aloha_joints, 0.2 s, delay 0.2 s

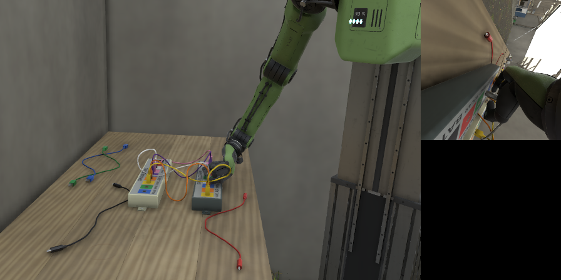R joints -42 35 43 70 -52, 112 -479 56, 82 -40 -40, 40 91 -9, 13, tips 15 27 106, 17 66 108, 7 44 66, -10 43 58. Torso joints 934. Base. Camera 1026 418 543, -69 -67 -27, -70 71 4
[-0.725, 0.615, 0.757, 1.214, -0.907, 0.13, 0.015, 0.027, 0.106, 0.017, 0.066, 0.108, 0.007, 0.044, 0.066, -0.010, 0.043, 0.058, 0.934, 0.000, 0.000, 0.000]

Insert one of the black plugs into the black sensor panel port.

[-0.784, 0.635, 0.793, 1.262, -0.914, 0.15, 0.017, 0.026, 0.106, 0.017, 0.067, 0.107, 0.006, 0.043, 0.074, -0.010, 0.040, 0.066, 0.935, 0.000, 0.000, 0.000]
